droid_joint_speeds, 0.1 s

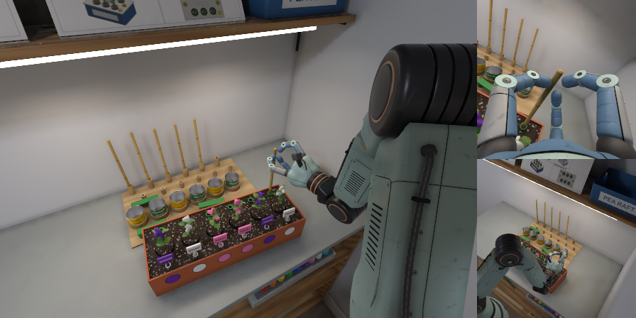R joints 43 25 137 -51 -81 105, 484 -200 1134, 99 12 -4, 12 -99 -2, 19, tips 0 -18 133, 15 9 132, -16 9 133. Torso joints 310. Base. Camera 45 169 1574, 68 -37 -63, -48 -88 0

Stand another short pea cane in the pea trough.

[0.21, -0.06, 0.18, -0.19, -0.13, -0.06, 0.85, 0.000, -0.025, 0.005, 0.025, 0.010, 0.000, -0.016, 0.009, -0.003, 0.000, 0.000, 0.000, 0.00]
